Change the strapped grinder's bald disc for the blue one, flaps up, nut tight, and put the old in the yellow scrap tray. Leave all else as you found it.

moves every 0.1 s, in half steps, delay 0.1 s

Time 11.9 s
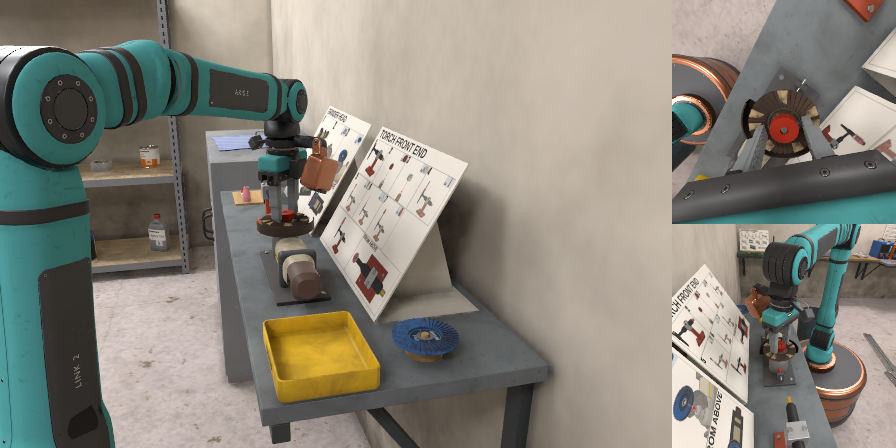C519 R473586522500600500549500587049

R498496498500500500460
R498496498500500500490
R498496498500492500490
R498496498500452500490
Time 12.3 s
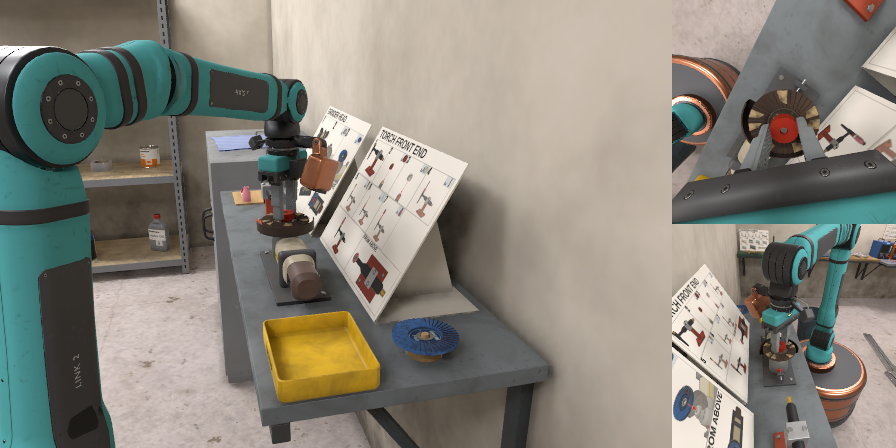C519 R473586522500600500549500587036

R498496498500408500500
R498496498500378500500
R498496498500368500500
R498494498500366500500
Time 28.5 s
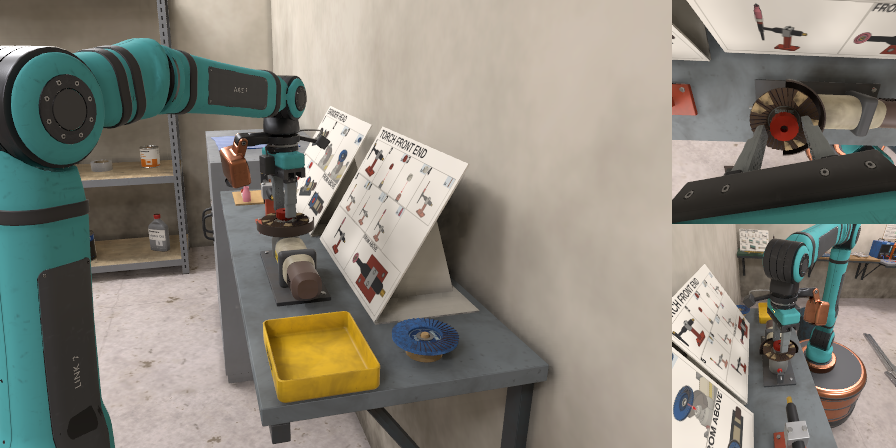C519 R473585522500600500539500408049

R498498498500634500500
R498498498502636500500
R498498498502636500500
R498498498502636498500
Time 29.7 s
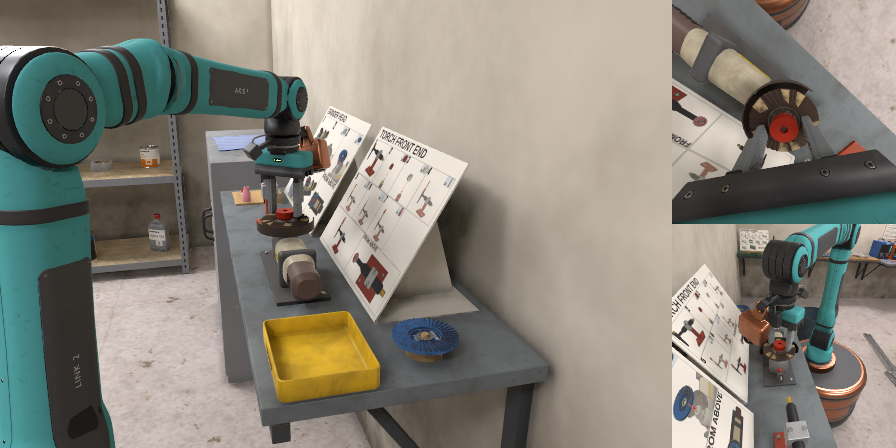C519 R473585522500600500414500551049

R498498498500634498500
R498498500500634498500
R498498500500634498500
R498498498500634500500
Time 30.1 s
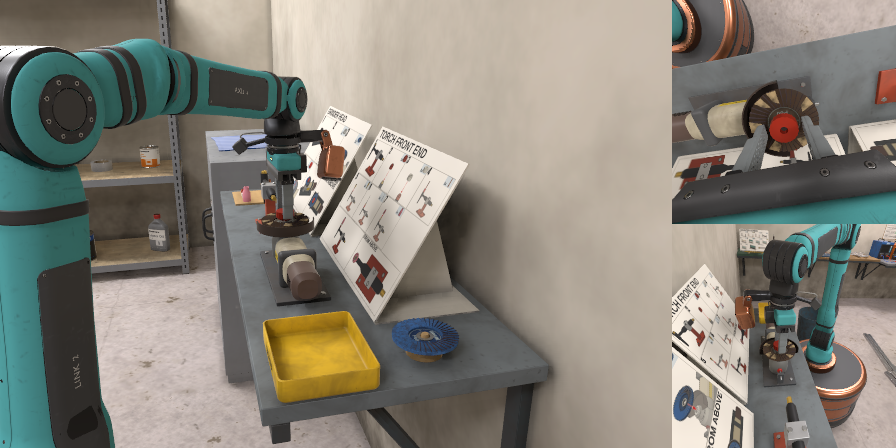C519 R473585522500600500480500598049

R498498498500636500500
R498498498500636500500
R498498498500636500500
R498498498500634500500
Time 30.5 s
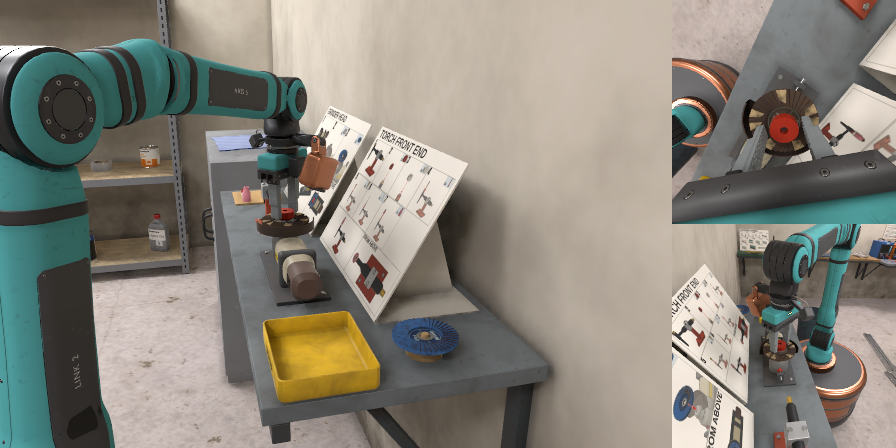C519 R473585522500600500560500580049

R498498498500634500500
R498498498500634500500
R498498498500628500500
R498498498500588500500
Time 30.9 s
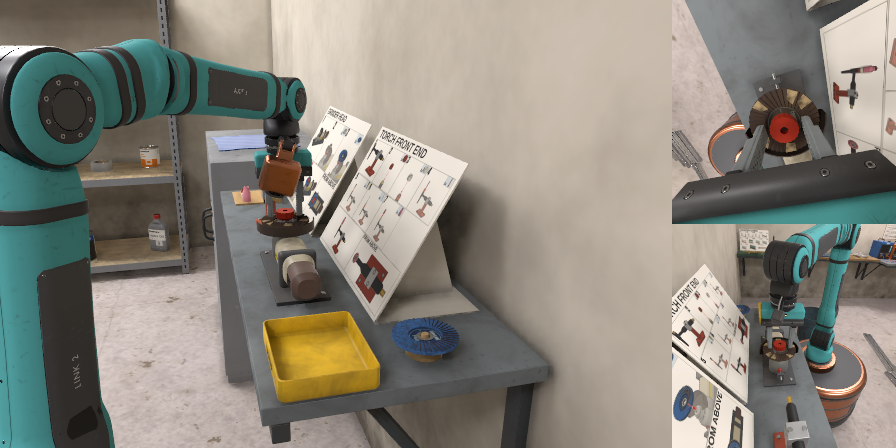C519 R473585522500600500600500509049

R498498498500544500500
hold
R498498498500502500460
R498498498500500500460
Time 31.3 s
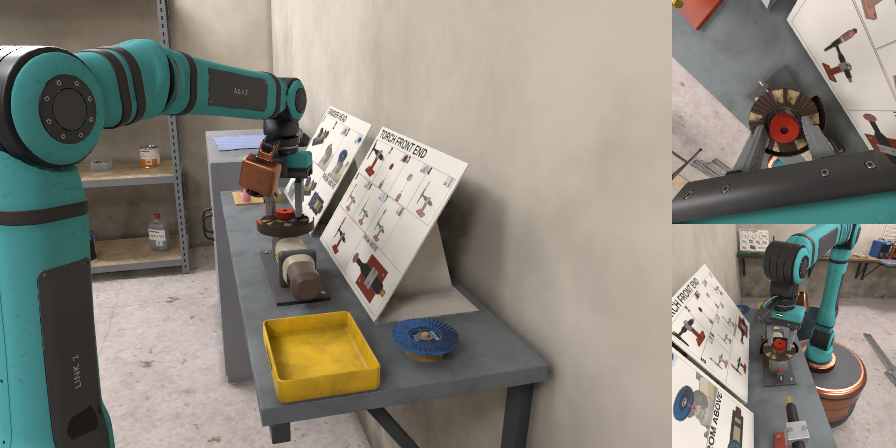C519 R473585522501600500598499480049

R498498500500500500460
R498496500500500500490
R498496500500498500490
R498496500502498500490
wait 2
R498496500500500500500
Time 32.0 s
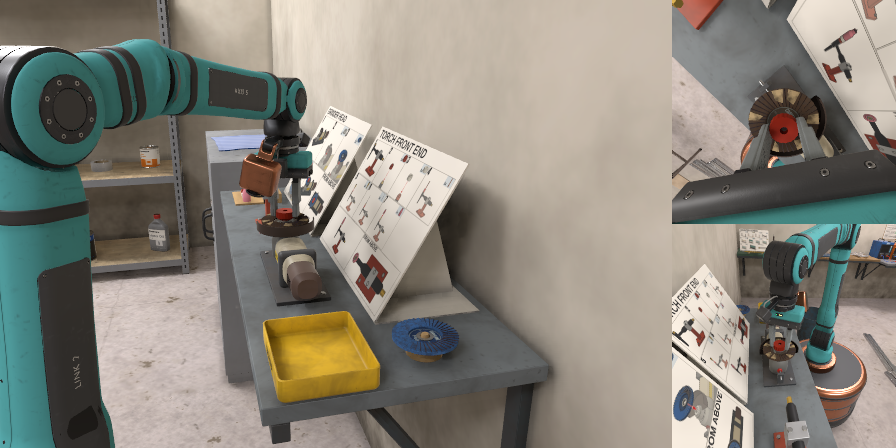C519 R473586522500600500598500481036

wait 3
R498496500502454500500
R498496500502408500500
R498496500500374500500
R496496499500366500500
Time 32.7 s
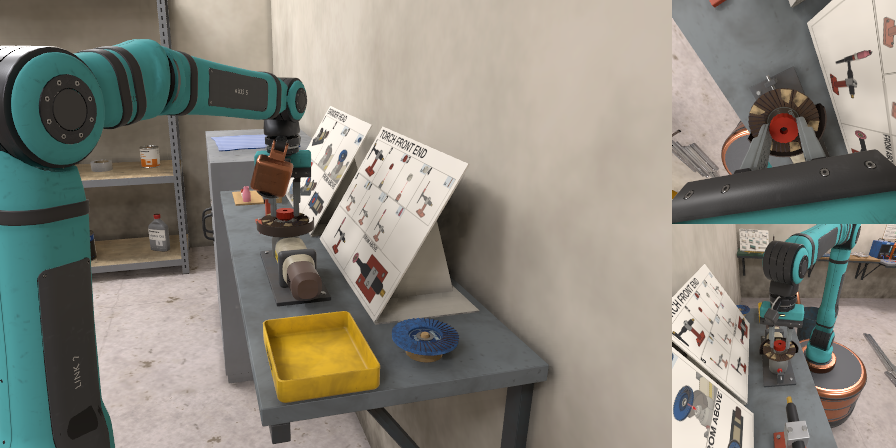C519 R473586522500600500599500514036

R496496499500362500500
R496496499500362502500
R496496499500362502500
R496496499500364502500
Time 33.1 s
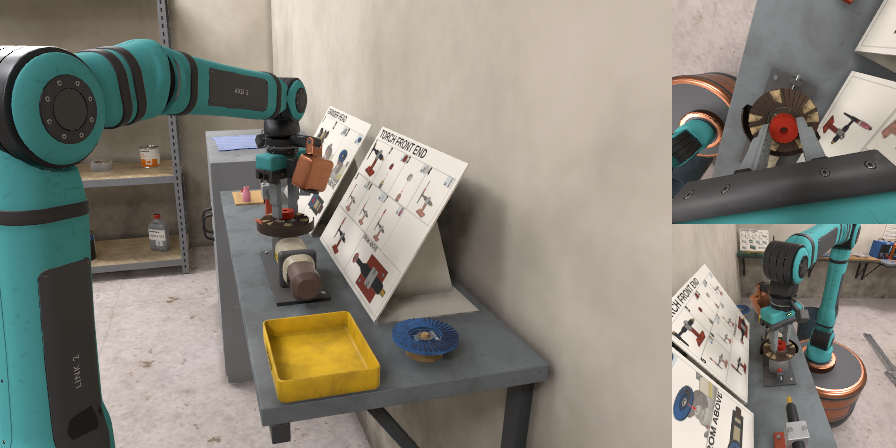C519 R473585522500600500556500583036

R497494497500364500500
R497494497500364500500
R497494497500364502500
R497494497500364502500
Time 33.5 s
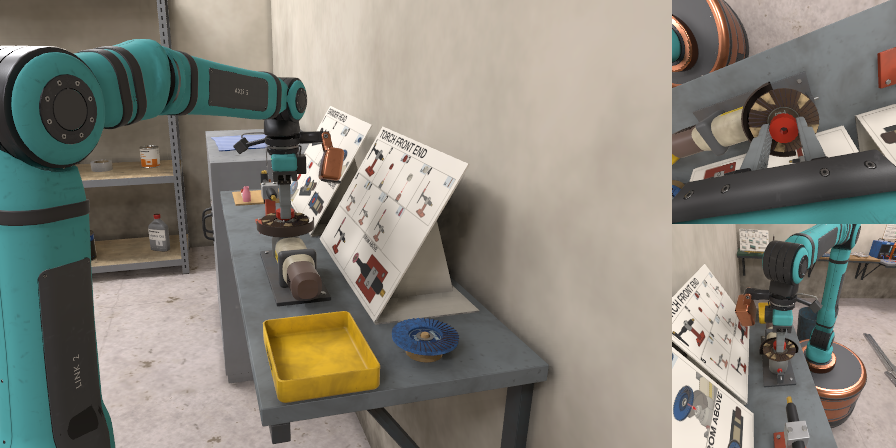C519 R473585522500600500476500597036

R497494497500362500500
R497494497500362500500
R497494497500362500500
R497494497500364500500
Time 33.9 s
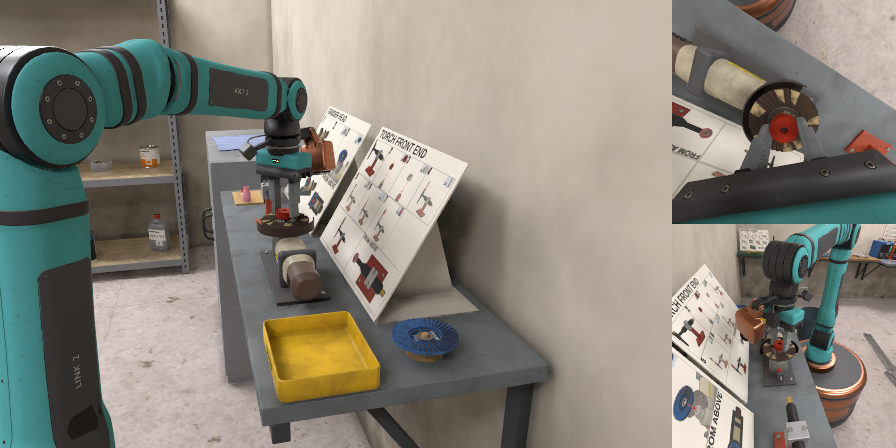C519 R473585522500600500412500547036

R497494497500364500500
R497492497500364500500
R497492497500364500500
R497492497500364500500
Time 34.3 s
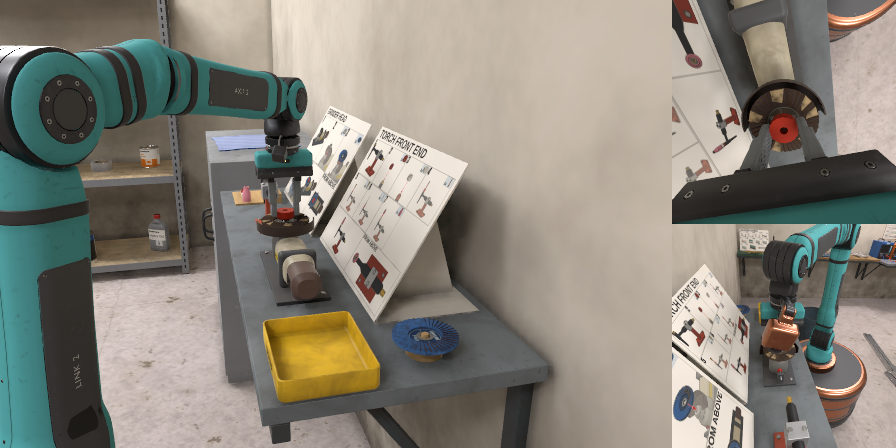C519 R473585522500600500406500466036

R497492497498364500500
R498492498500362500500
R498492498500362500500
R498492498500364500500
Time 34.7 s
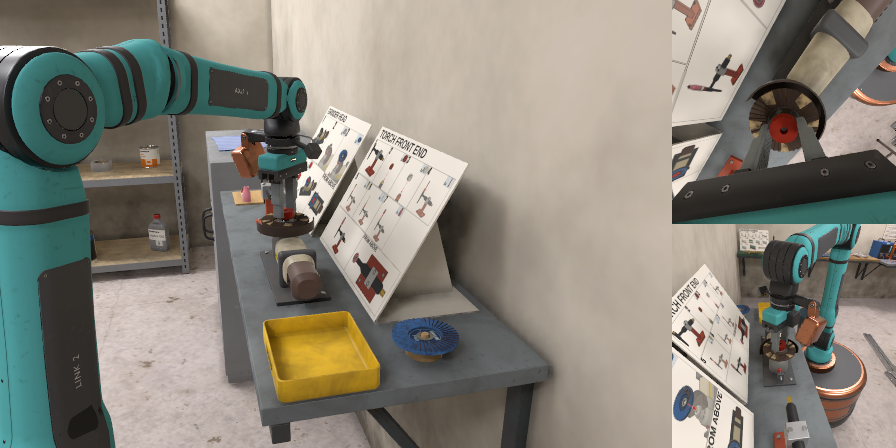C519 R473585522500600500463500407036

R498492498500364500500
R498492498500366500500
R498492498500364500500
R498490498500372500500
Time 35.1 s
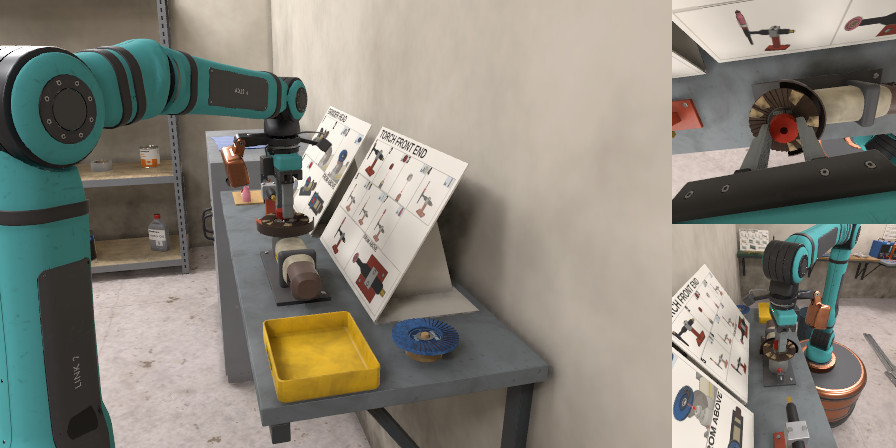C519 R473585522500600500544500410036

R498488498500412500500
R498490500500456500500
R498492500
hold
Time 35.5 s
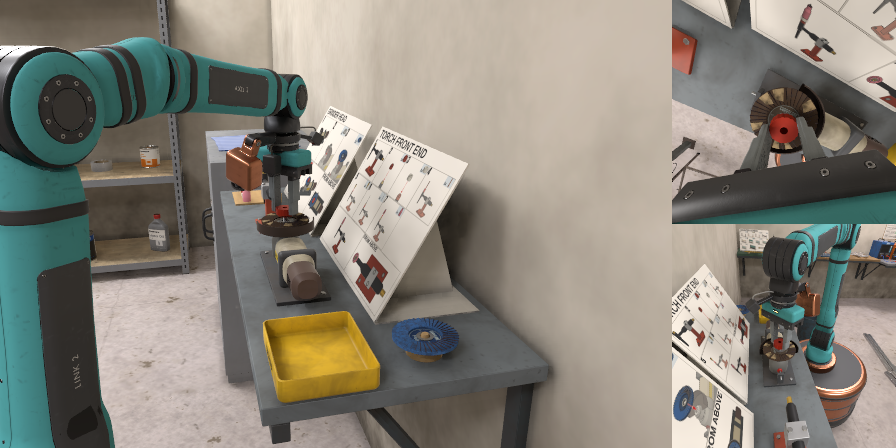C519 R473584522500600500582500442036

hold
hold
R498482498
R496468501500502498500
R480464516500508498500
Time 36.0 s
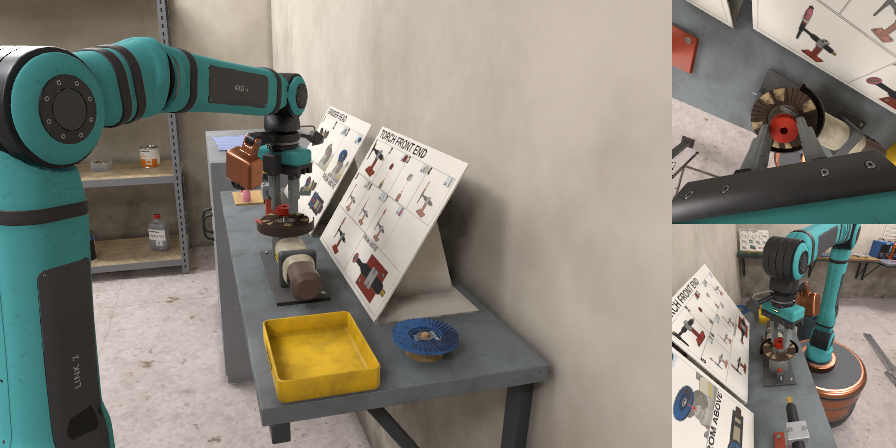C519 R473583522500600500582500442036

R461472537500516500500
R440480560500524500500
R428484576500528500500
R418490584500532500500
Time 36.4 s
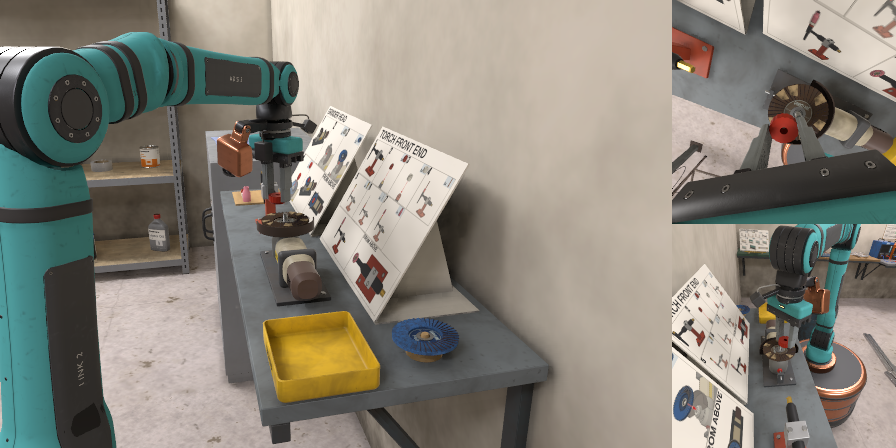C519 R468578528500600500577500436036

R418502584500532500500
R426530576502530500500
R439560562502524502500
R460590540502516502500
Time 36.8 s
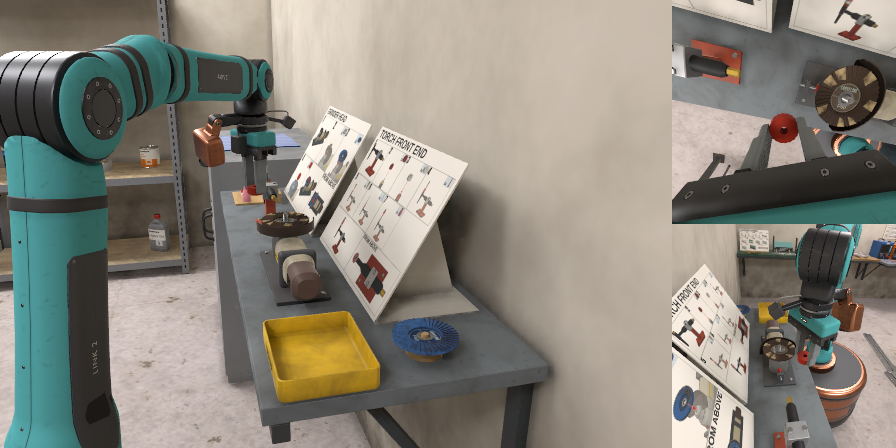C519 R454579543501600499563499422036

R477606520
R491606504
R496596499
R498576498
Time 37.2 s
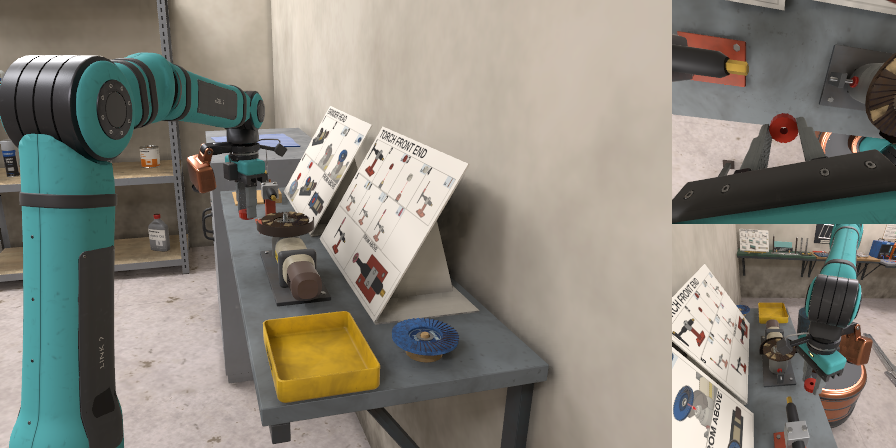C519 R449596549500600499557499418036

R498562498
R498542498
R498528498500500500525
hold
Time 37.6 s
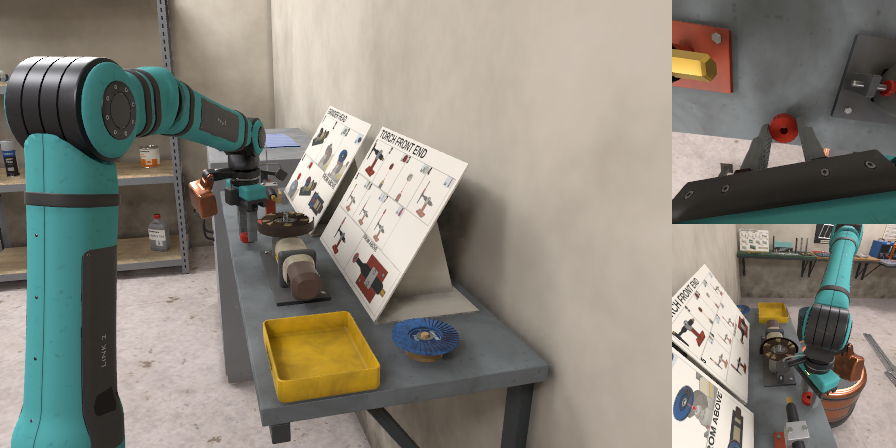C519 R449609549500600500557500418036

R498504498
hold
hold
hold
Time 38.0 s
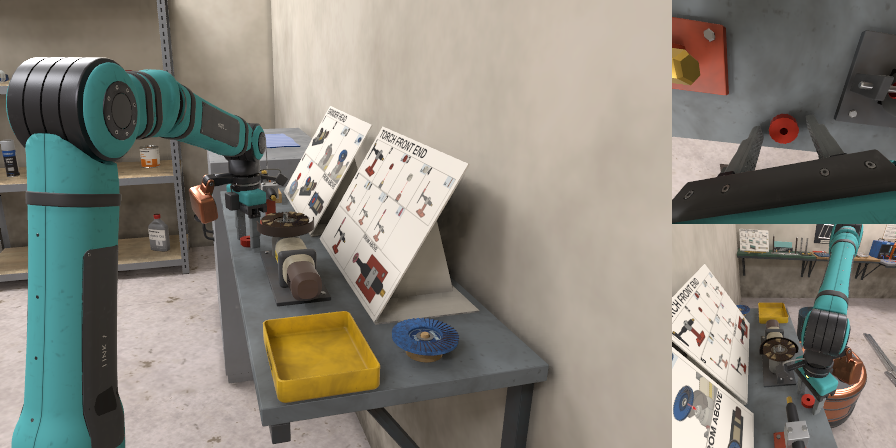C519 R449611548500600500557500418061

R498478498
R499456496500506500500
R497432485500532498500
R496418472500562498500
R495402460500592500500
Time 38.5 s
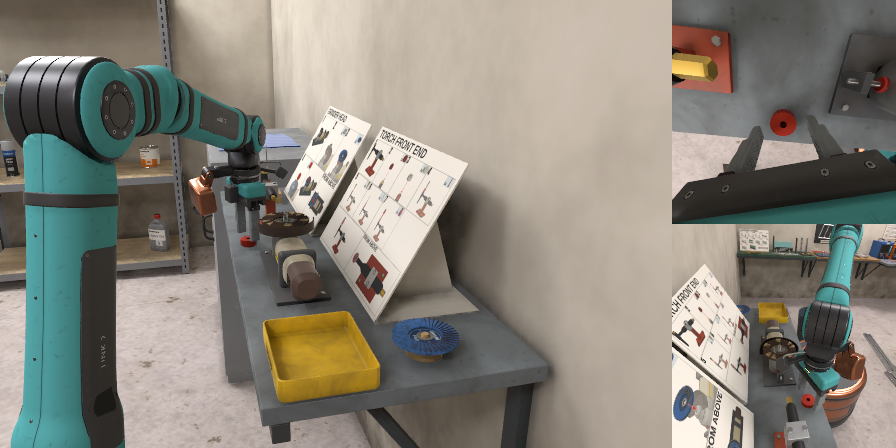C519 R449605548500600500552500415061

R498392452502610500500
R511398449500620500500
R528412447500622500540
R553436446500622500540
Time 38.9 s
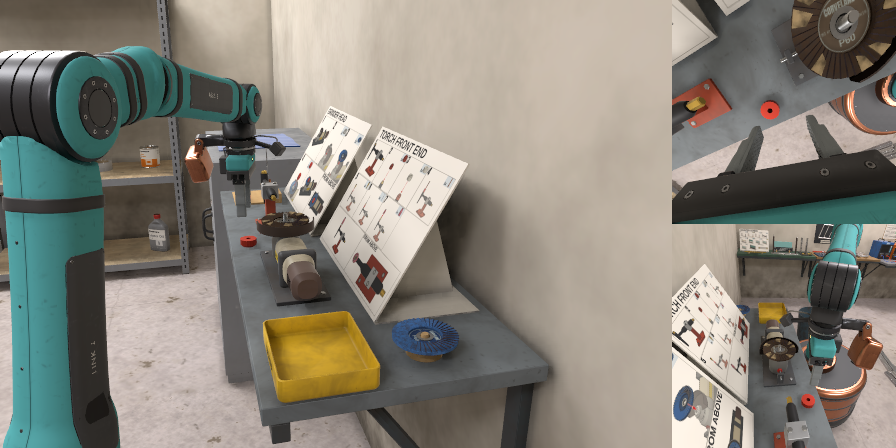C519 R449587540500600500492500400061

R574458445500622500540
R588478444500618500522
R592492446500610498500
R577504458500584498500
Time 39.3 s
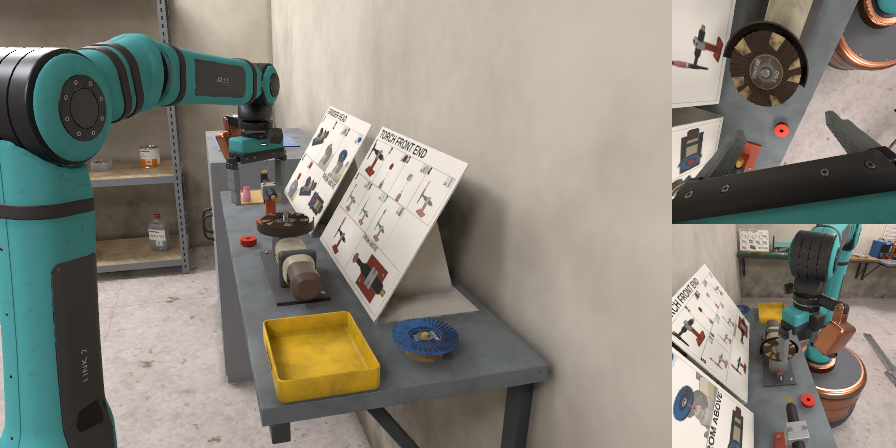C519 R461579531499600500426499433110

R554512471500558498500
R526516483500530498500
R510516492
hold
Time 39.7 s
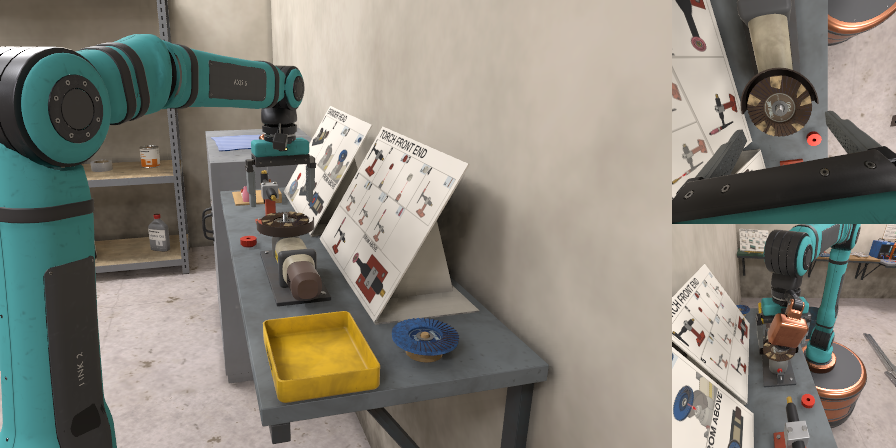C519 R472581525499600500405500469110

R498504498
hold
hold
hold
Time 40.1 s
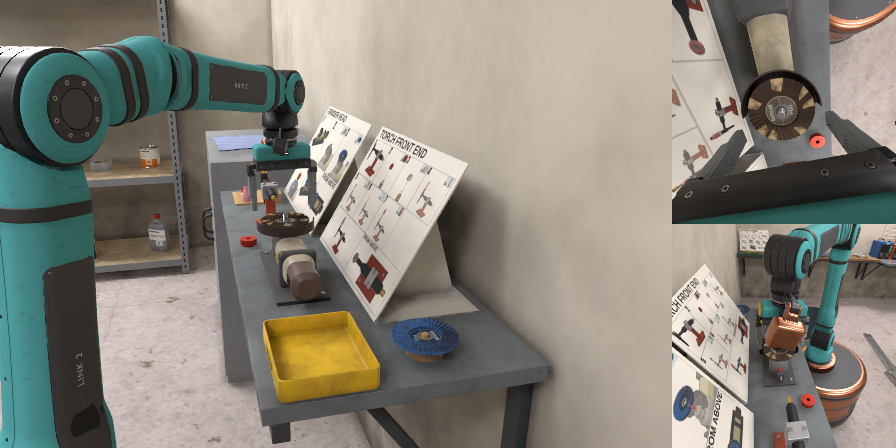C519 R472582525500600500404500470110

R500512498500506500500
R500524498500512500500
R500524498500512500500
R500516498
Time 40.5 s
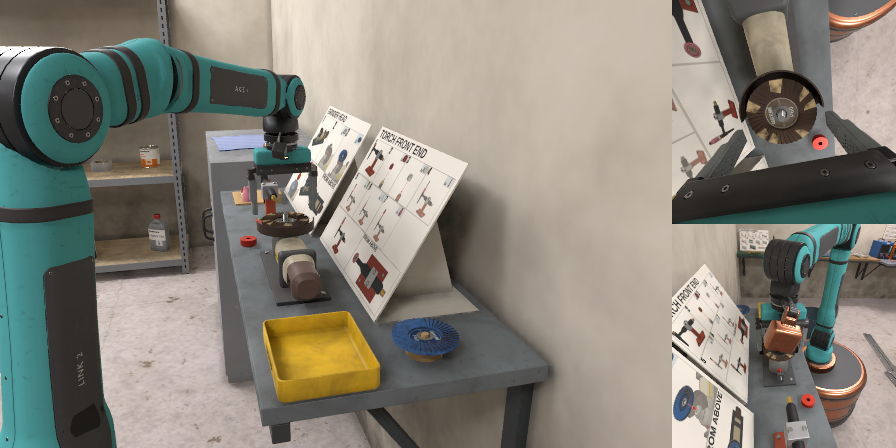C519 R472585525500600500403500474110

R498514498500502500500
R498520498
R498516498
R498508498
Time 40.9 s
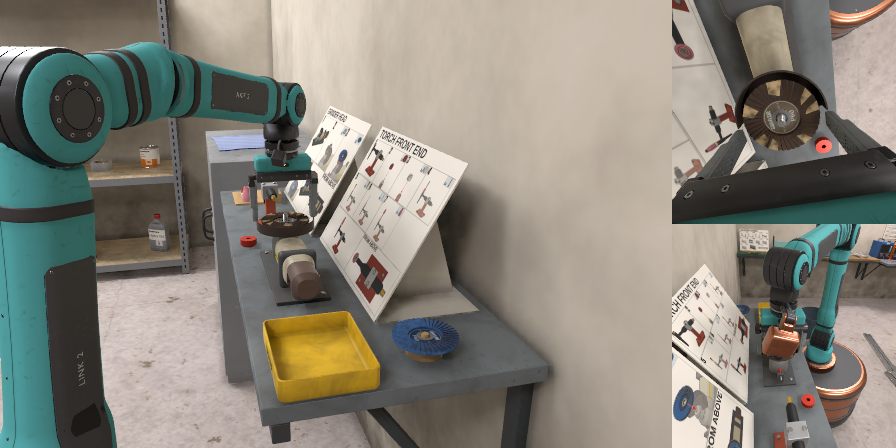C519 R472589525500600500403500476110

hold
R498498498500500500460
R498498498500500500460
R498498500500500500460
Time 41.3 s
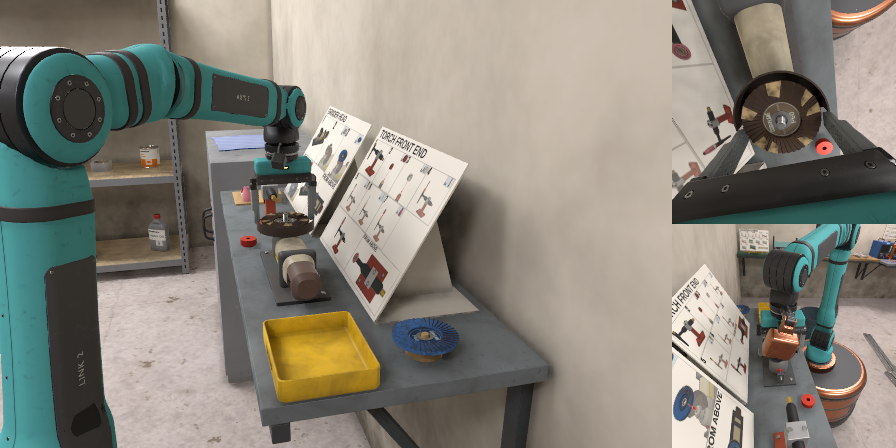C519 R473589525500600500403500476098

R498496500500500500490
R498496498500500500490
R498496498500500500490
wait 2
R498498498
hold
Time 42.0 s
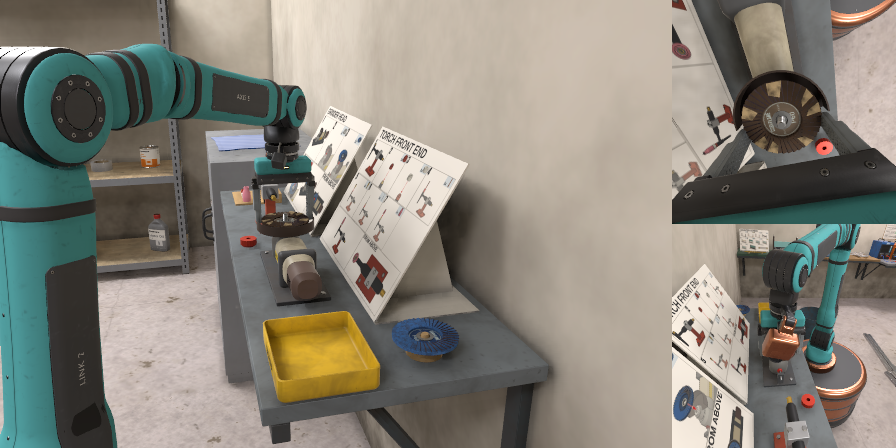C519 R472589525500600500403500476097

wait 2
R498486498
R498472498
R498454498
R500448492500498500500
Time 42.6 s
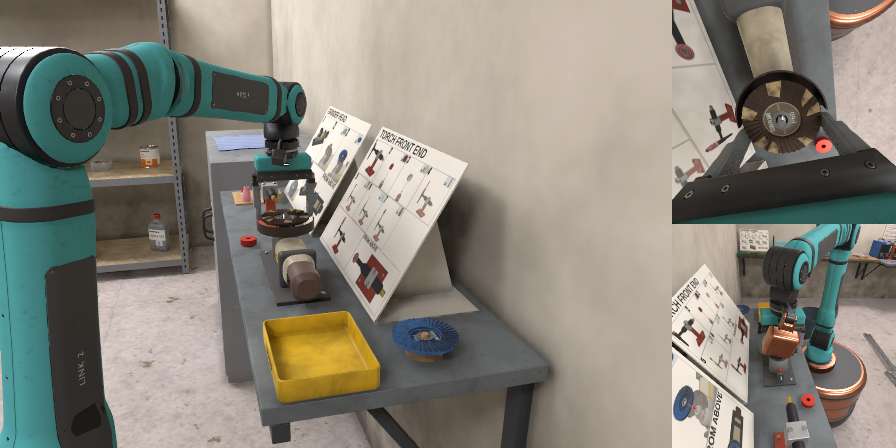C519 R473587525500600500403500476097

R505458460500490500500
R511474423500478500500
R517486387500468500500
R520490371500464500500
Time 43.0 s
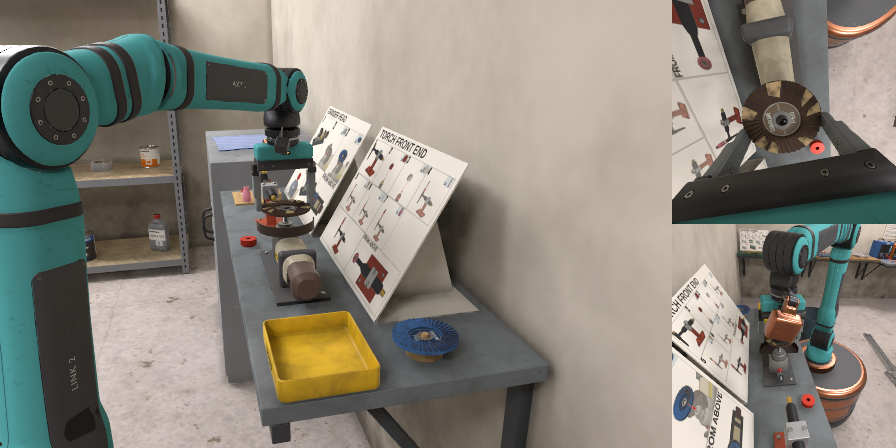C519 R474581517500600500405500468097

R521494365500462500500
R522496364500462500500
R522496362498462498500
R522496362498462498500
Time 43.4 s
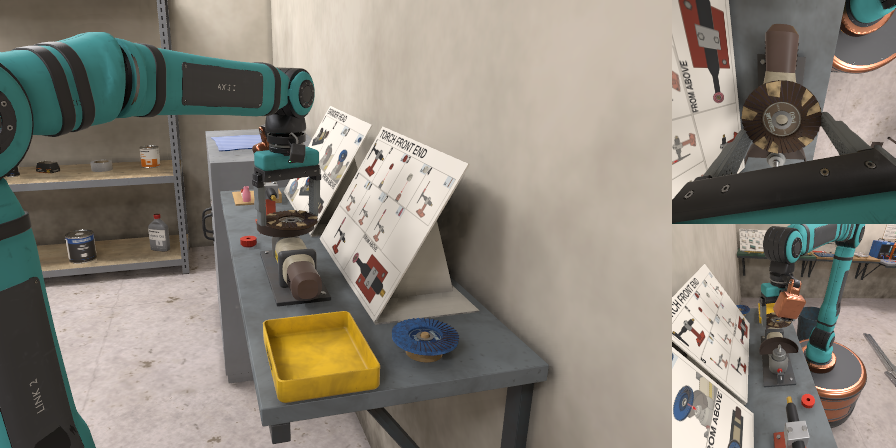C519 R478580493499600501415500447097

R522496362498460498500
R522496362498460500500
R522496362498460500500
R522498362498462500500
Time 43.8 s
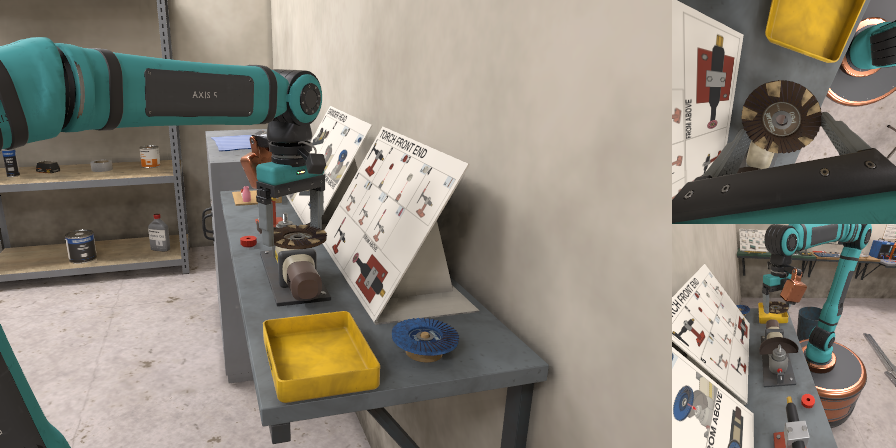C519 R482580469500600501431500428097

R522498362498462500500
R522500362498462500500
R522504362498462498500
R521518367498464498500
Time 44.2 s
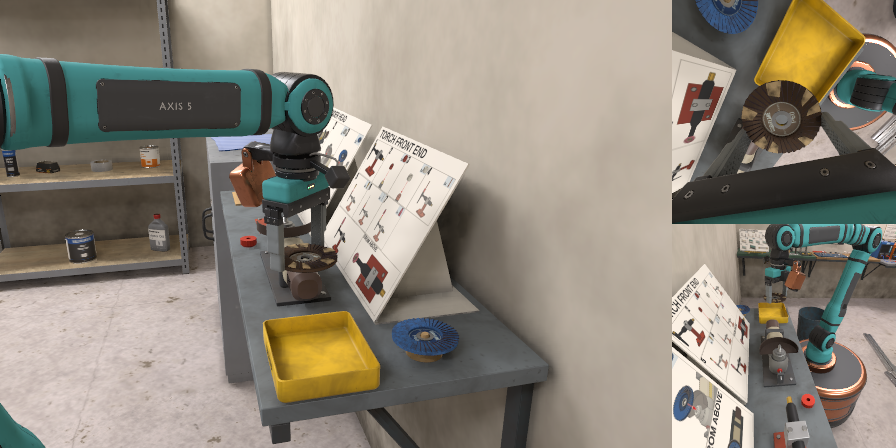C519 R486580444499600501450501413097

R517546397496470499500
R511574431496480499500
R506578464
R501564484
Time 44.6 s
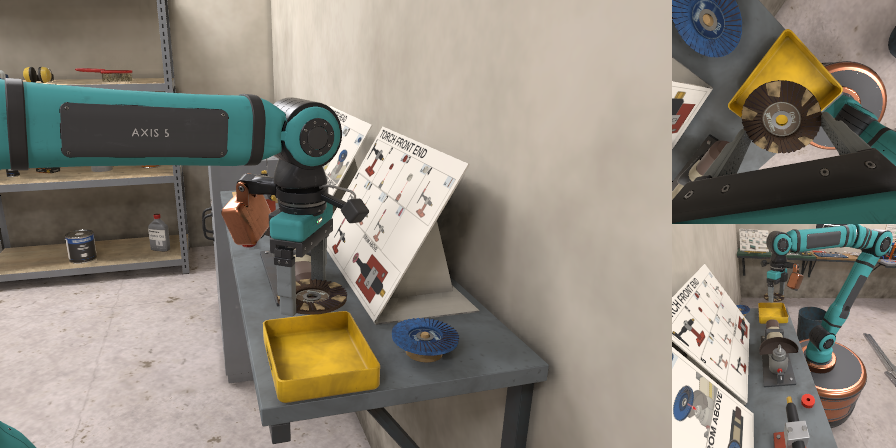C519 R488589427500600500466500406097

R499536496
hold
hold
hold
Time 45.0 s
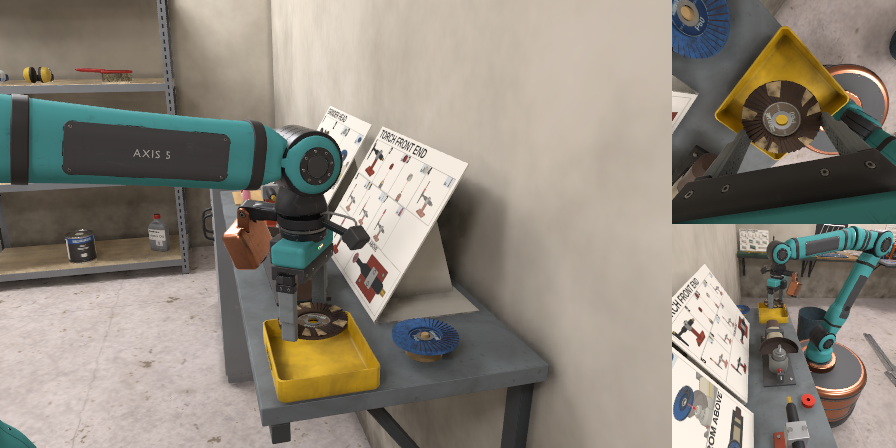C519 R488596426500600500466500406097

hold
hold
R500498502
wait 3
R503508497
R508518493
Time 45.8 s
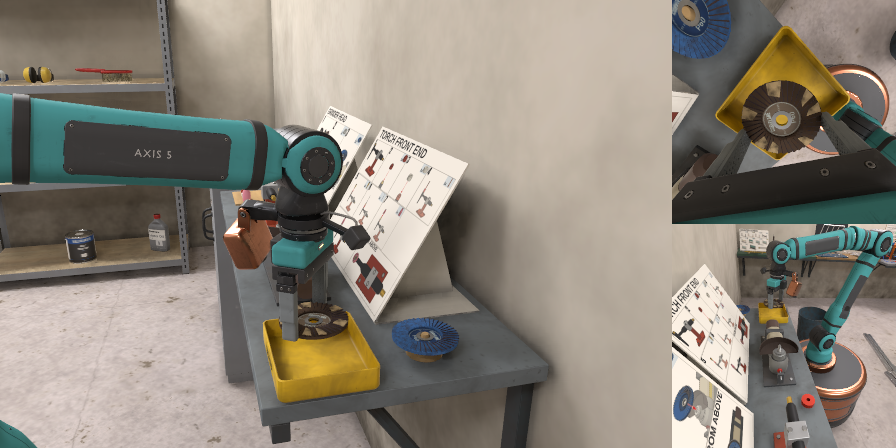C519 R489596427500600500466500406097

R512526492
R512530490
R508536493
R503544497
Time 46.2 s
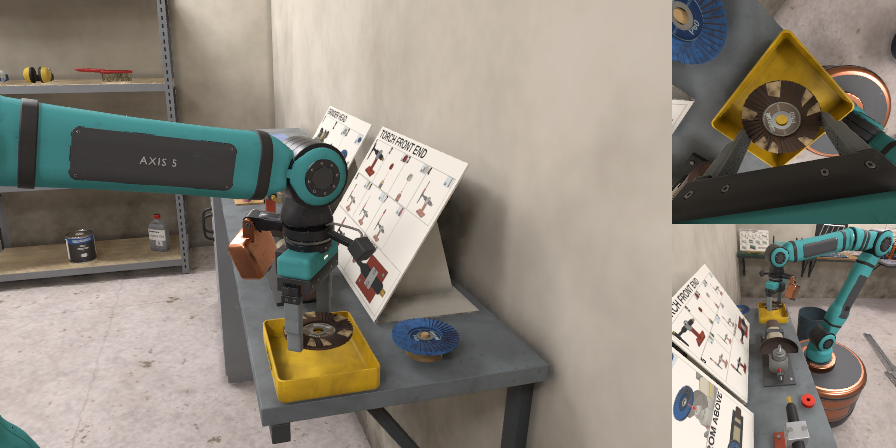C519 R491600425500600500466500406097

R500544500
R498538500
R498530500
R498522500500498500514
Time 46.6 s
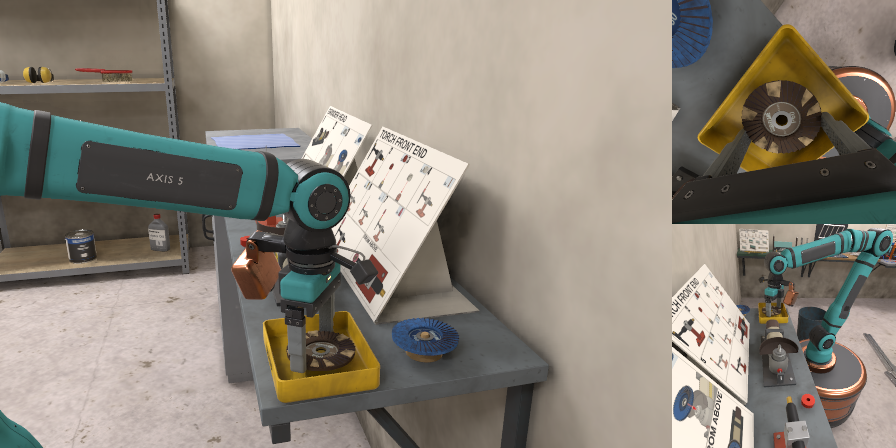C519 R491608425500600500466500406097

R498514500
hold
hold
hold
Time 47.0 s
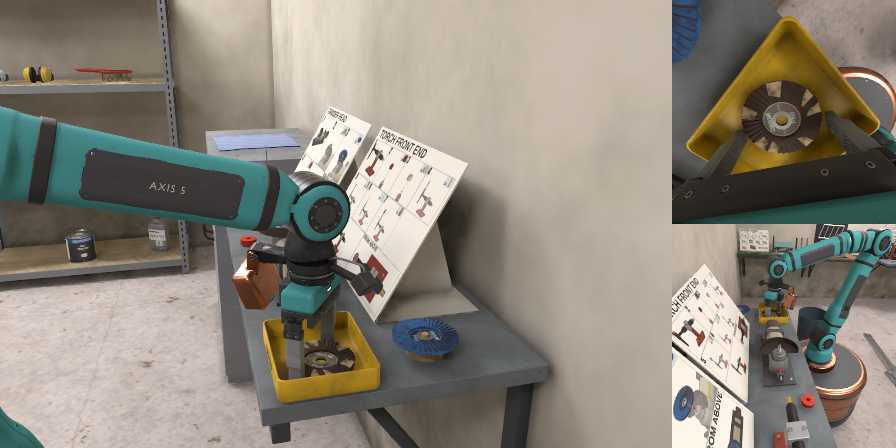C519 R491611425500600500467500406110

hold
R498482500
R498466500
R498446500
R504436501
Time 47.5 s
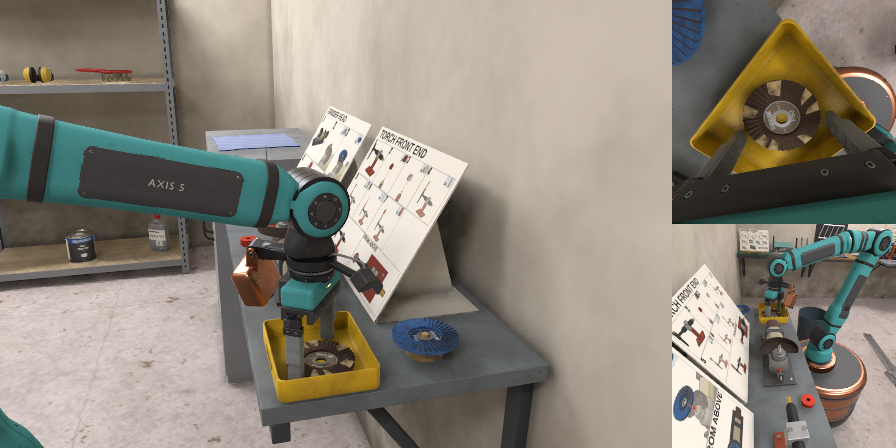C519 R491609425500600500467500406110

R529440508500504500500
R560452515500506500500
R587466523500508500500
R601474526500508500500
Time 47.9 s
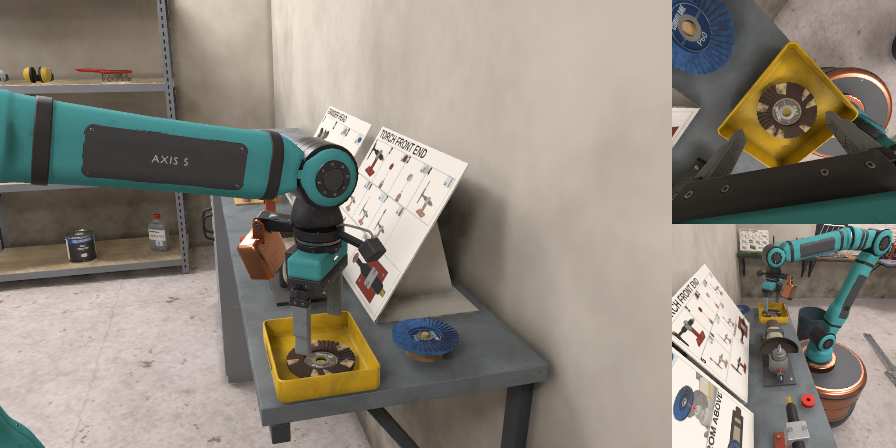C519 R495599426500600500465500406110

R606484530500508500500
R608490530500510500500
R601498526500508498500
R589502524500508498500
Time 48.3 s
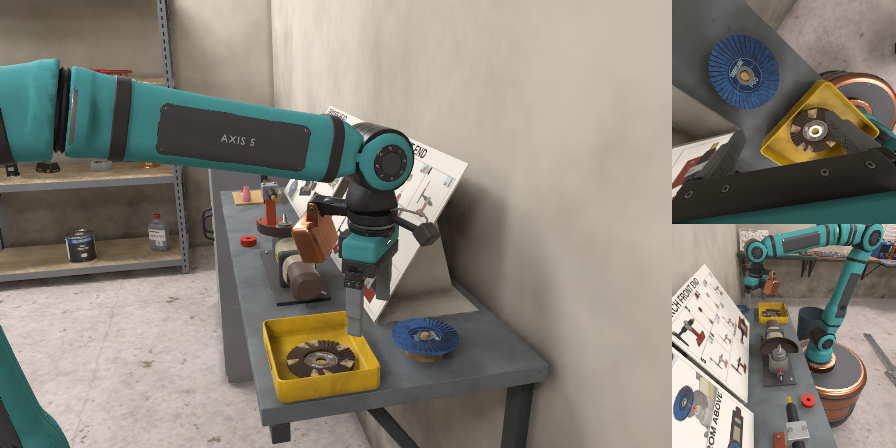C519 R514595431499600500460500408110

R562510516
R537514510
R514512503
hold
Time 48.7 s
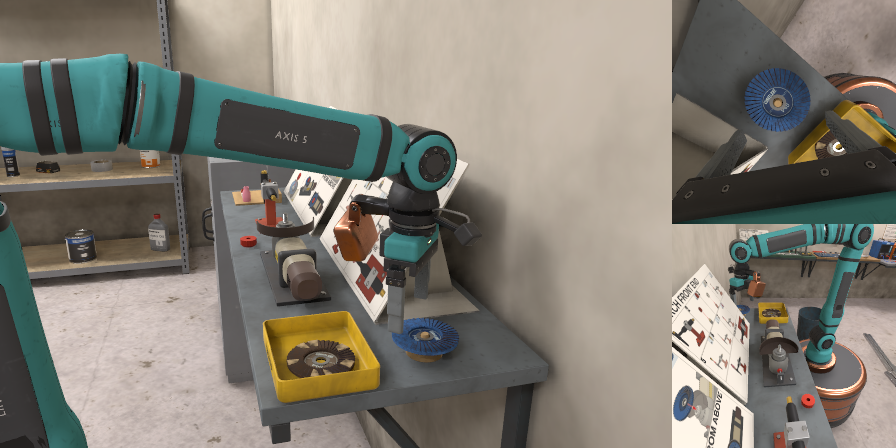C519 R527597434499600500457500410110

hold
hold
R507516495
R516530493
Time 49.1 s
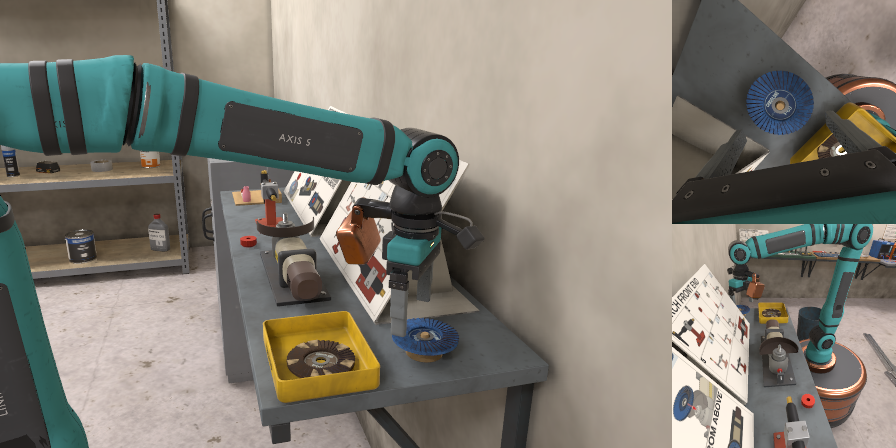C519 R528598435500600500457500410110

R516532493
R507520497
R500516500
R498520500
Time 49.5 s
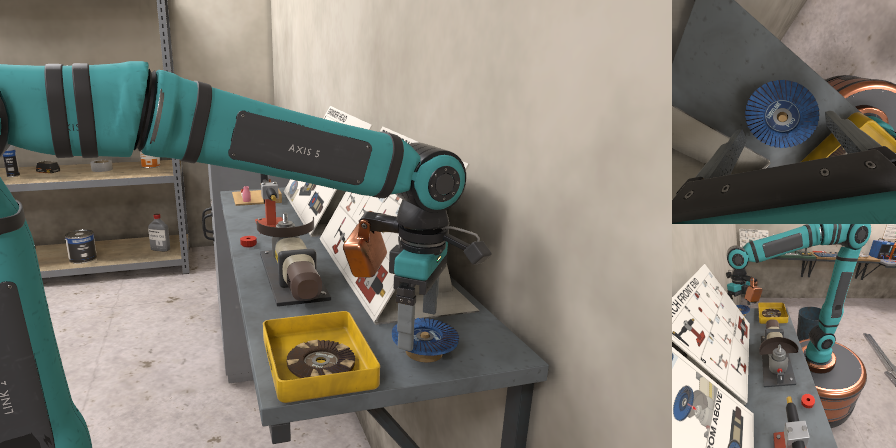C519 R530603434500600500457500410110

R498516500
hold
hold
R498498500500500500460
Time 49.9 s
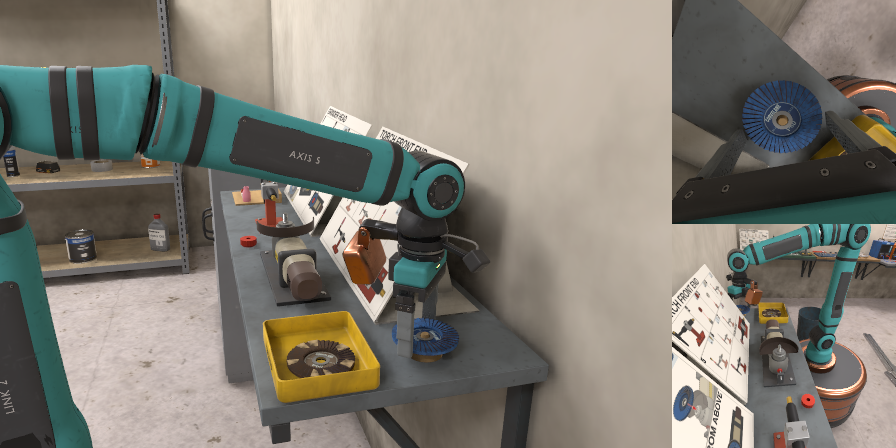C519 R530606434500600500457500410110

R498500498500500500460
R498498498500500500460
R498498498500500500490
R498498500500500500490
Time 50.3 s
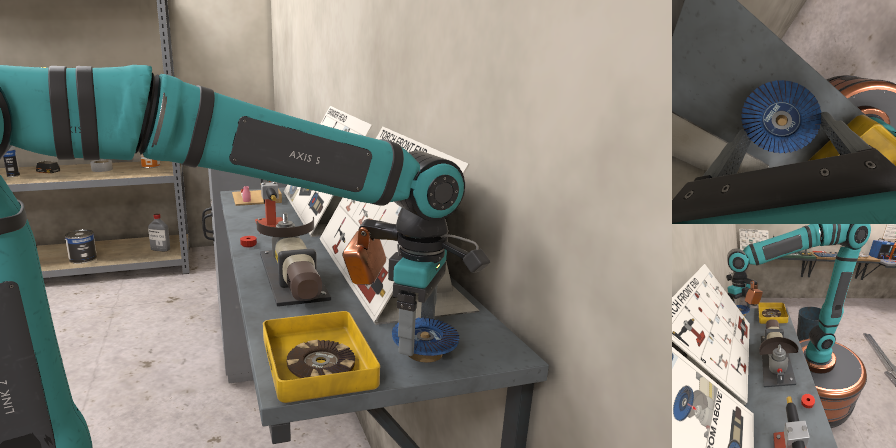C519 R530606434500600500457500410097

R498498500500500500490
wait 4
R498484500
R496470499500502500500
R488450497500506498500
R477434495500512500500
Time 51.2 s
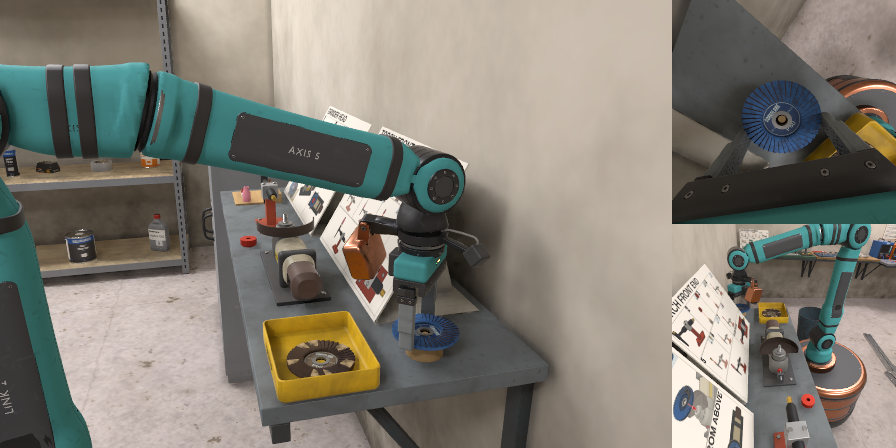C519 R530603434500600500456500410097

R462412494500518500500
R451400499500522500500
R440406524500526500500
R433422553500530500500
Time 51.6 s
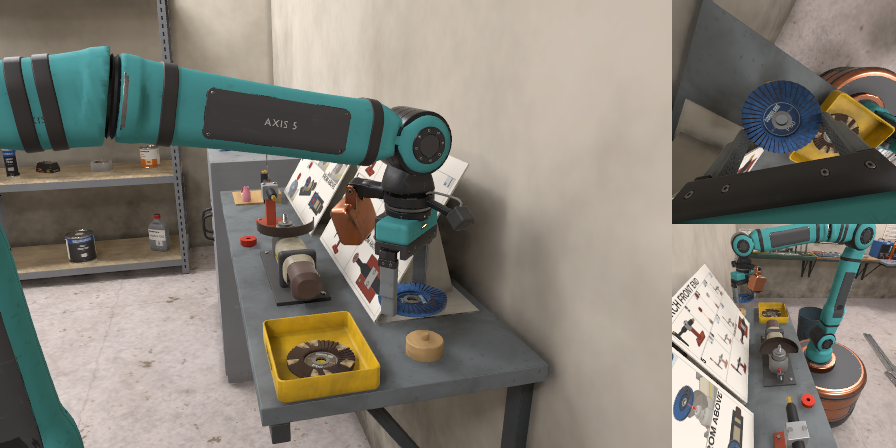C519 R523588434500600500447500415097

R432452583500530500500
R434474602500528500500
R437492611502526500500
R438496613502524500500
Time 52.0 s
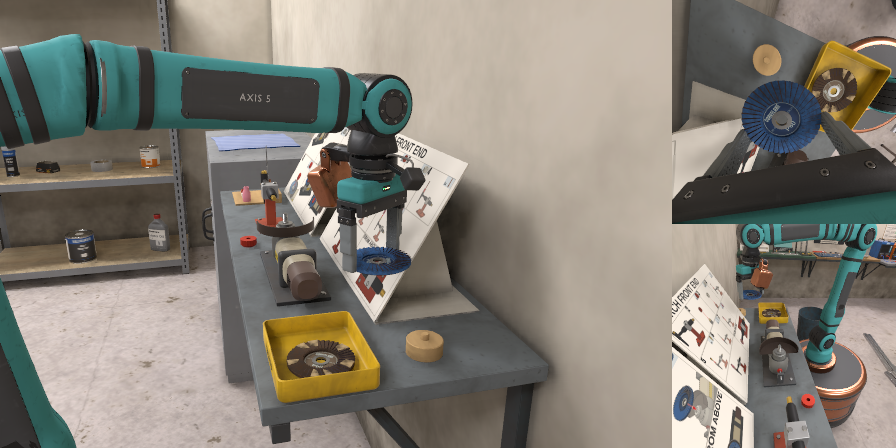C519 R512580448501600499432500427097

R438498613502524500500
R438498615502524500500
R438500615502526500500
R438500615502526500500
